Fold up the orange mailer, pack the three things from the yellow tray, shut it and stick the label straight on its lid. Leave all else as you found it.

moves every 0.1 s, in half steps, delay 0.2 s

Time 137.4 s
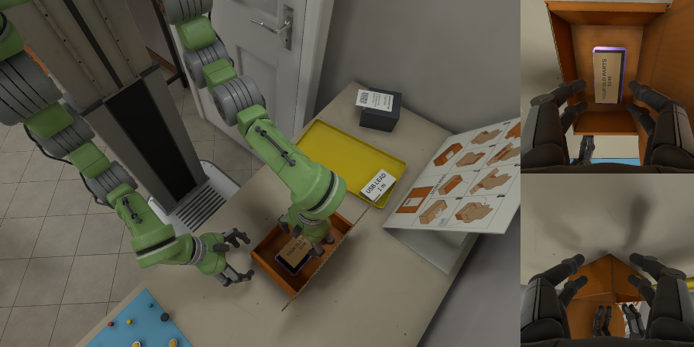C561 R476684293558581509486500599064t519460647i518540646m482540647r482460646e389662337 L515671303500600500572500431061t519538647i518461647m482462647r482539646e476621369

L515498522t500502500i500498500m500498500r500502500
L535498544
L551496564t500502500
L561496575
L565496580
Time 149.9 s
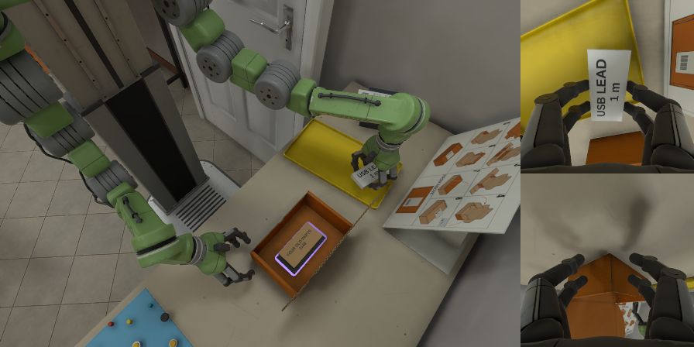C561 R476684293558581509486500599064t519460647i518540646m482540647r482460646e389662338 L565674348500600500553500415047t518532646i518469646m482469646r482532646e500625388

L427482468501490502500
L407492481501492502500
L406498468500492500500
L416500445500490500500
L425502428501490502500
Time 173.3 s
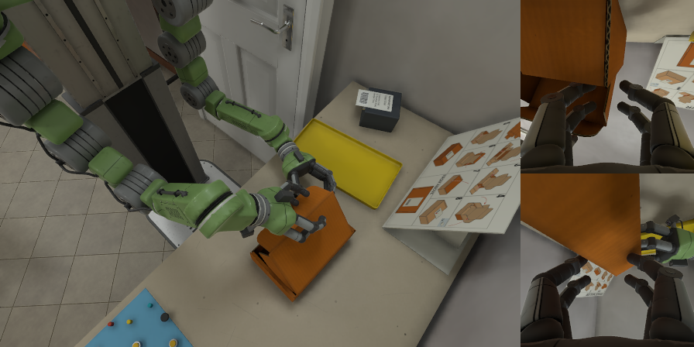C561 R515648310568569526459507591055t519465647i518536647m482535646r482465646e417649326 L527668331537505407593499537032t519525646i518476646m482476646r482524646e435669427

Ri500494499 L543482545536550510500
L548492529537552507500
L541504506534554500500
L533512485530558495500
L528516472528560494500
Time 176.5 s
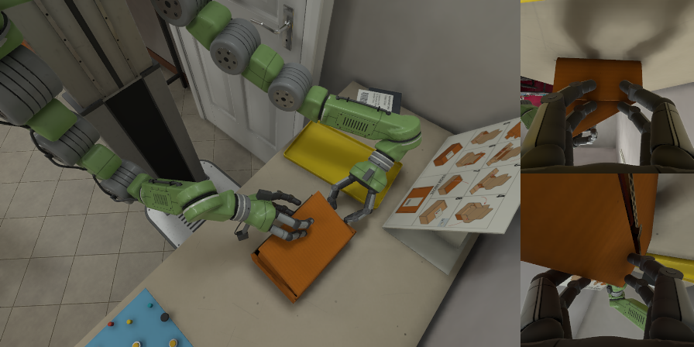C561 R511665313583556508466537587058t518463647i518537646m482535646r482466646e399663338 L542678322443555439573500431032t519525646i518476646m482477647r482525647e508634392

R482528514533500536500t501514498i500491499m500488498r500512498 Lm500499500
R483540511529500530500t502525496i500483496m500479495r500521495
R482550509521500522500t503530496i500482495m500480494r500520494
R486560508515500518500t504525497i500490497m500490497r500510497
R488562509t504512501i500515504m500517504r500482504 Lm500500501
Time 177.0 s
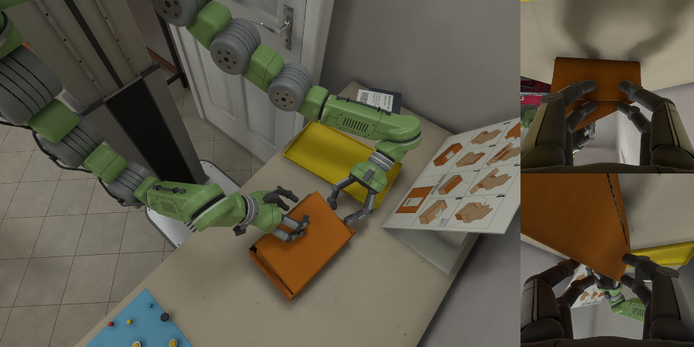C561 R509664316568569523460509591053t514454646i518523644m482521644r482479644e407658333 L542678322443555440573500431032t519525646i518476646m482476646r482524647e508633392

Rt506514500i500520504
Rt506517501i500518504m500518504 Lm500500501
R491560505t507522500i500507501
R493560503518502514500t508526499
Rt509529499i500499500
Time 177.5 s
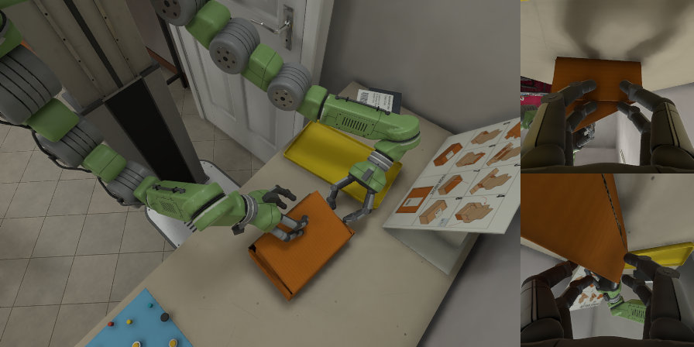C561 R508665316568570523460510591070t512450646i518536647m482534647r482466647e407658333 L541678322443555440573500431032t519525646i518476646m482477646r482524647e508633392

Rt509532498 Lm500498501
Rt509534497
R490562506t509536496 Lm500498501
Rt508537495
Rt508538494 Lm500498501
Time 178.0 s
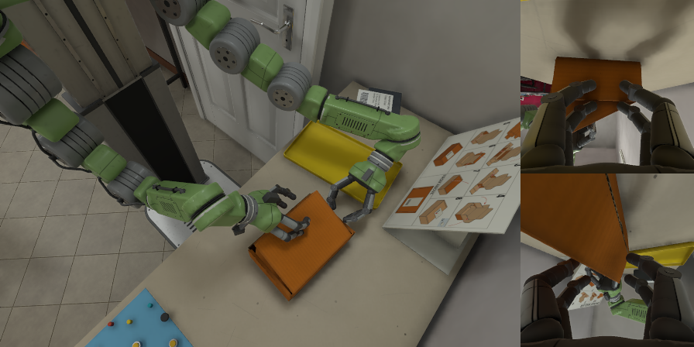C561 R509664316568569522459511591066t515453647i518535647m482535647r482465647e407658333 L541678322443555440573500431032t519525646i518476646m482476646r482524647e508633392

Rt508538493
Rt508538492
Rt508539491
Rt507539491
Rt507540490
hold
Rt506540490
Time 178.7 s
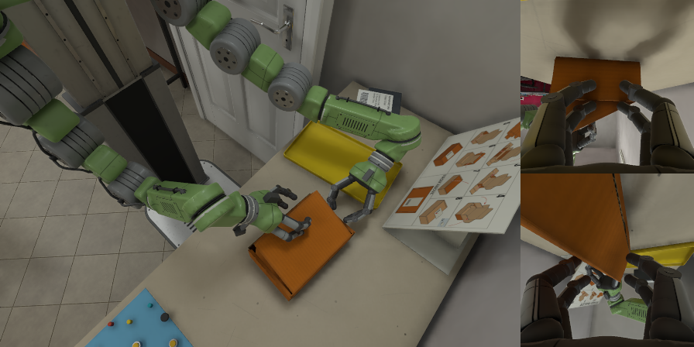C561 R509664315569569522459512590064t517455647i518535647m482535647r482465647e407658333 L542678322443555440573500431032t519525646i518476646m482475646r482524647e508633392

Lm500501501
Rt505527492
Rt505525493 Lm500503500
Rt505524494i500496499
Rt505522495i500495499 Lm500505499
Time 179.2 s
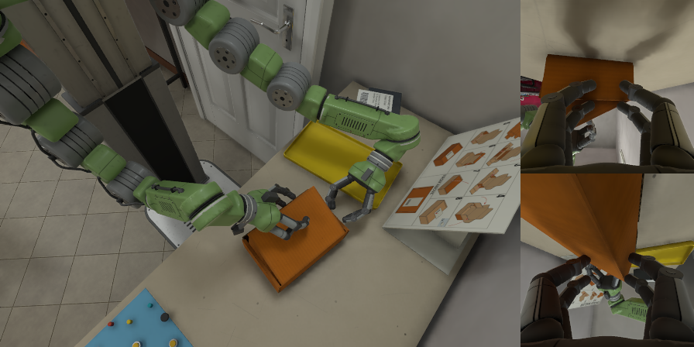C561 R508663316568569523460510591053t519470644i518539647m482535647r482465647e407658333 L541678322443555440573500431032t519525646i518476646m482472648r482524647e508633392

Rt505521496i500494499 Lm500506499
Rt506520497i500493499 Lm500506499
Rt506519498i500492499 Lm500507499
Rt506519498i500492499
Rt506518498i500492499 Lm500508498
Rt506517498i500492499 Lm500508498
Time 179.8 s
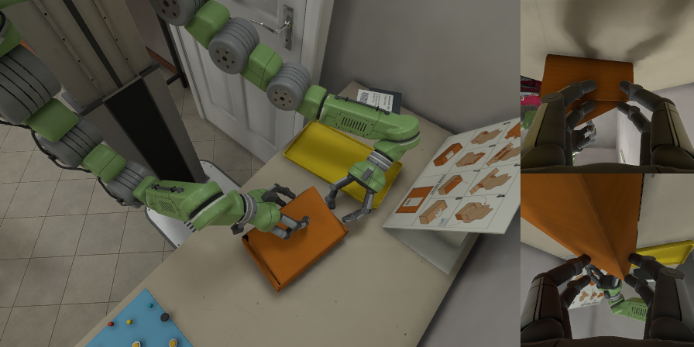C561 R508663316568569523460510591052t519469645i518537646m482535647r482465647e407658333 L541678322443556440572500431032t519525646i518476646m482473648r482524647e508634392

R495566504516500513500t506517498i500492499 Lm500508498
R495554504513500512500t505516499i500492499
R497538503512500508500t505515499
R498520501508500503500i500492499
R495510504498504494500t504514498i500492499
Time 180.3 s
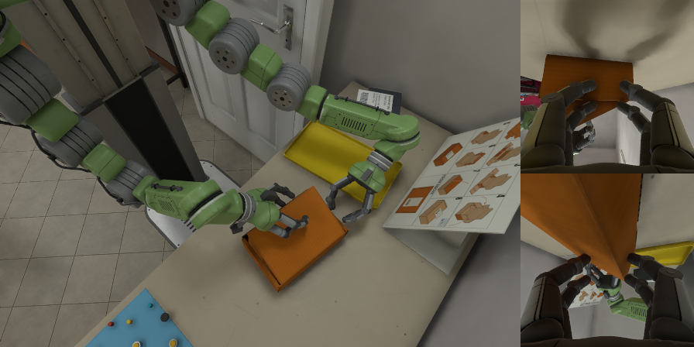C561 R508663316569569522460512591051t520469647i518536646m482535647r482465647e406658333 L541678322443555440573500431032t519525646i518476646m482476647r482524647e508634392

R492506512485508484500t504512497i500491499
R486506518475514475500t503510497
R483508524466516468500t501507497i500492500 Lm500509498
R488510518469514469500t499505498 Lm500509498
R496512506479512480500t498502498i500497500 Lm500509498
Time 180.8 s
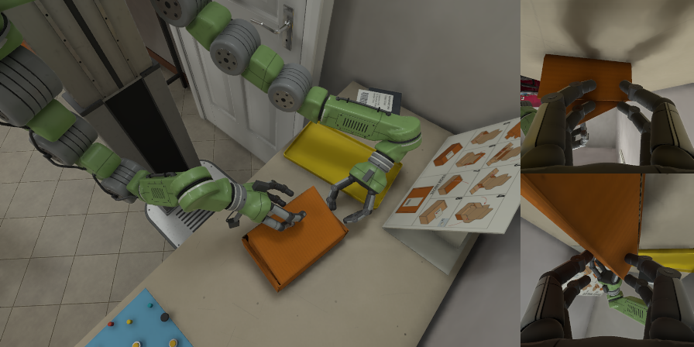C561 R506662319583555500473541587041t524474646i518530646m482535647r482465647e393664342 L541678322442555440572500431032t519525646i518476646m482475647r482524647e508634392

R502512495492508490500t498500499i500499501
R508514488499504498500t498498499i500500501
R508512488503502501500t498497500i500501501 Lm500502500
Rt498496500i500501500 L498502501m500498501
R499508496501500502500t499496501i500501500 Lm500496502
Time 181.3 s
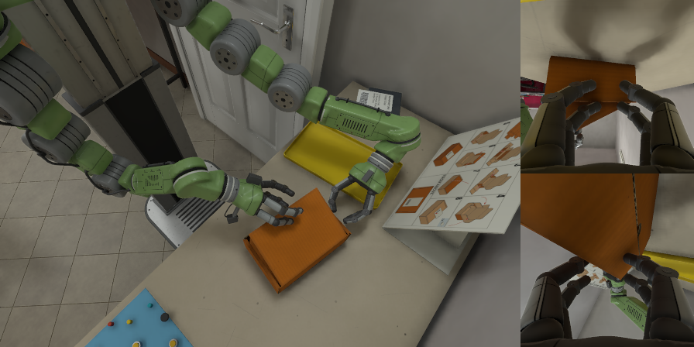C561 R507663318587549493480547586045t521472645i518532647m482535647r482465647e387666345 L542679322443556440573500431032t519525646i518476646m482484644r482524647e508634392

Rt499496501i500501500 Lm500494502
Rt499496501i500501500 Lm500493502
Rt498497501 Lm500491502
Lm500490503
R500498500502500499500t499499500 Lm500490503
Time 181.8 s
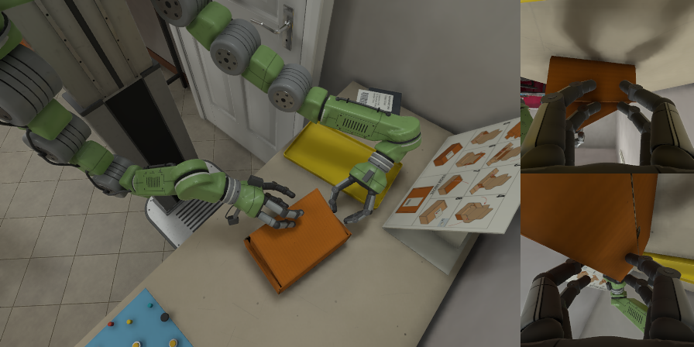C561 R507663318586550493479546586053t519466647i518534647m482535647r482465647e388666345 L542679322443556440573500431032t519525646i518476646m482482645r482524647e508634392

R500492500503502501500i500500499 L494506502m500490503
R501488497503504503500i500500499 L494508502m500489503
R503484497503504503500i500499500 Lm500489503
R506490493505502502500 Lm500488503
R506500489i500497501 Lm500487503
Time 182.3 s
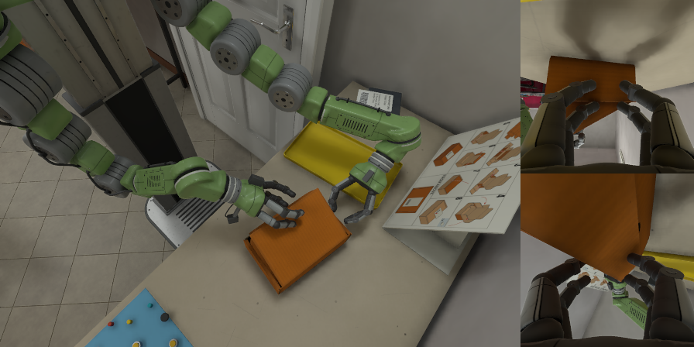C561 R507661318585552493480543588056t518465647i518537646m482535647r482465647e390666344 L542679322443555439573500431032t519525646i518476646m482480646r482524647e508634392

R508504488503502501500 Lm500486503
R506504489i500495500 L494510502m500485503
R505504492i500495500 Lm500484503
R502502495500500500500i500494500 Lm500484503
R501502497i500494500 Lm500483503
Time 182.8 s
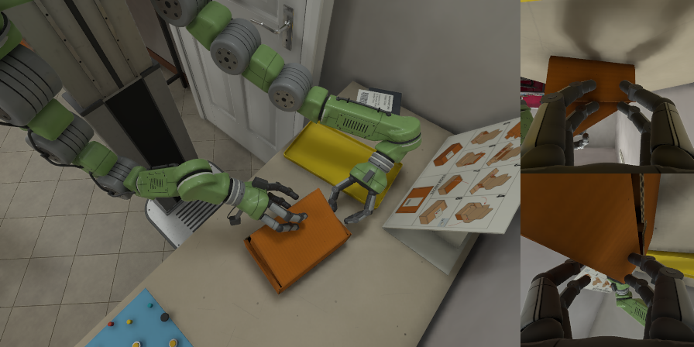C561 R509662316584554494480541589057t518465647i518538647m482535647r482465647e393665343 L542679321443555439573500432032t519525646i518476646m482480645r482524647e509633392

Ri500494500 Lm500482503
Ri500493499
Lm500481504
hold
R499502498497500499500 Lm500481504
R497506499495500498500 Lm500481503
R497514499494500496500i500494500
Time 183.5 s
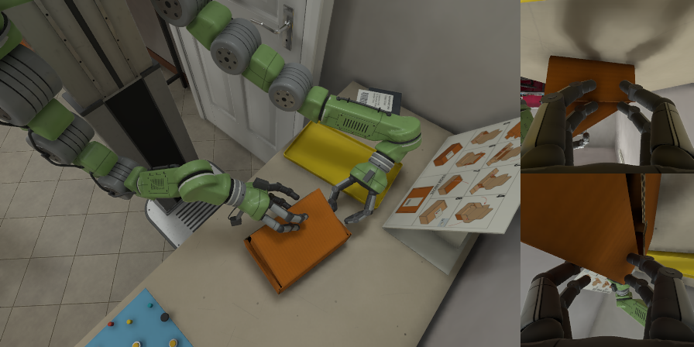C561 R509662316584554494480541589054t518465647i518535646m482535647r482465647e393665343 L542679321443555439573500432032t519525646i518476646m482478646r482524647e509633392

R496522500 Lm500480503
R496520500500500500500
R497516499503500503500i500496500
R499510498506500504500
Ri500496500 Lm500481504
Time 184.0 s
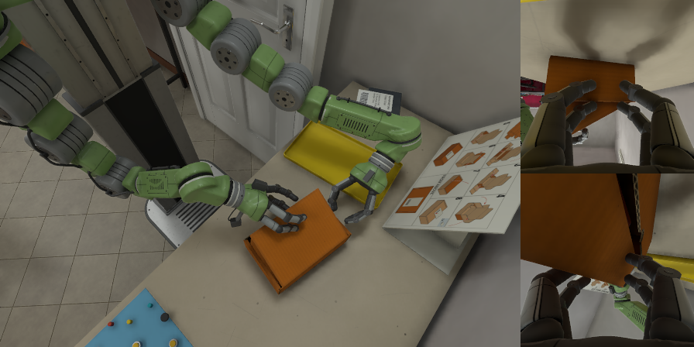C561 R509665316585553494480542588053t518465647i518534647m482535647r482465647e390666344 L542679321443555439573500432032t519525646i518476646m482476646r482524647e509633392

Ri500496500
hold
Rt501502500
R499508498506500504500i500496499 Lm500481503
R497512499514500509500
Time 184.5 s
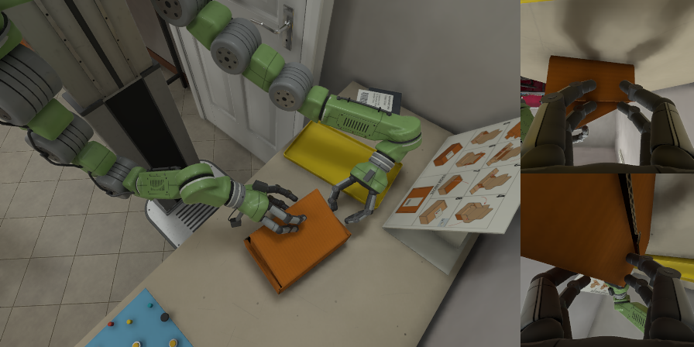C561 R508666316584554495479541589055t518464647i518535647m482535647r482465647e391666344 L542679322443555439573500432032t519525646i518476646m482476647r482524647e509633392

R497510503524500518500t501502500i500496499
R493508509533500524500 L492510501
R492502512532500522500
R492498514526498518500t501503500i500502500
R494496511515498511500t501504500 Lm500484502
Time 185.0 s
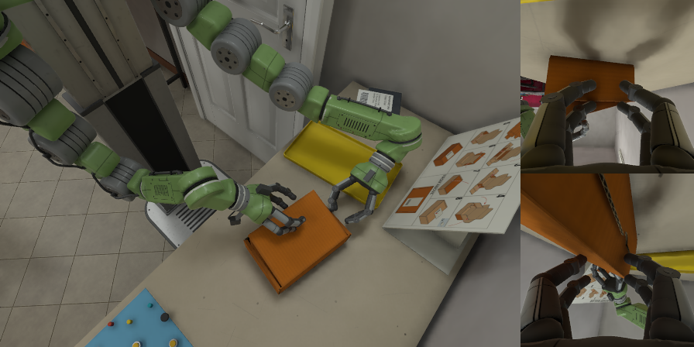C561 R507668319574567509475515596053t519463647i518532646m482535647r482465647e398663340 L543679321443555439573500432032t519525646i518476646m482473647r482524647e509633392

R496498506507500506500t501505500i500503501 Lm500485502
hold
Lm500492502
Rt500502499 Lm500498501
R500504500503500501500t499502499 Lm500500501
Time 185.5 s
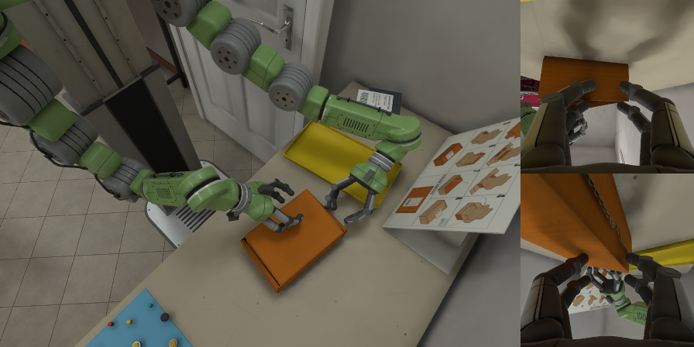C561 R506667320571569513474509596053t519466647i518535647m482535647r482465647e400661339 L542679322443555439573501431032t519525646i518476646m482464648r482524647e509633392

R498508501508500503500 Lm500502501
R497514503511500506500 Lm500505500
R495520504512500508500t500502500 Lm500507500
R495520504508500505500 Lm500509500
R497518503 Lm500511499
